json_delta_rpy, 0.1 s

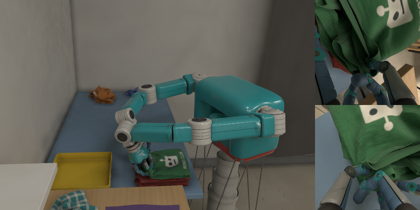R 470 -38 72, -43 14 -89, 90 10 -42, 2, tips 0 -3 120, -17 0 79, 0 13 125, -98 0 106. L 515 97 74, -44 14 -89, -90 -10 43, 3, tips 0 4 121, 99 0 106, 0 -13 124, 17 0 79. Base. Camera 916 996 786, -40 -83 -38, -91 42 4

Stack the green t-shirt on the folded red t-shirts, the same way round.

{"right": {"grip": 0.00}, "left": {"grip": 0.00}}
